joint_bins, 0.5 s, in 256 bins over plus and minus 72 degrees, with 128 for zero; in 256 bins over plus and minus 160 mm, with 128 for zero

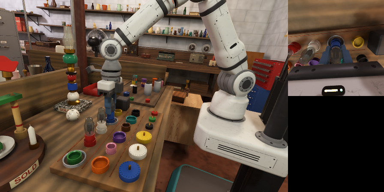R joints -36 31 103 0 46 26, 487 316 81, 0 0 -100, 18 -98 0, 29. Torso joints 384. Camera 167 747 340, 37 -86 -35, -90 -42 9

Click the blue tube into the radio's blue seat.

128 132 128 128 124 128 0 128
